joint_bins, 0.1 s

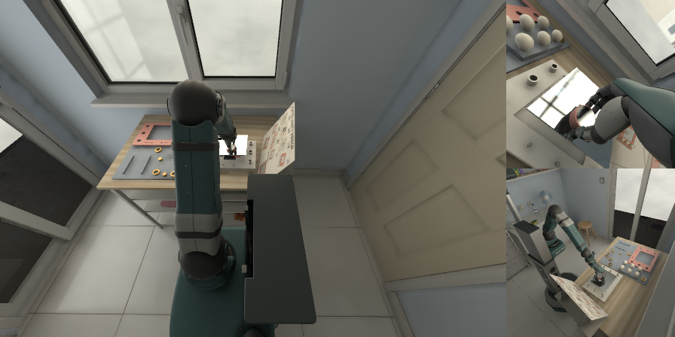R joints 91 32 111 0 0, 61 -569 867, 0 0 -100, -2 -100 0, 39, tips 15 19 124, 21 74 125, 4 72 125. Torso joints 583. Base. Head -90 52. Camera -60 97 1528, 0 -62 -79, -100 0 0

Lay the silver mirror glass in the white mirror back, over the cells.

127 133 128 121 130 65 128 128 128 128 128 128 128 128 128 128 128 128 128 128 128
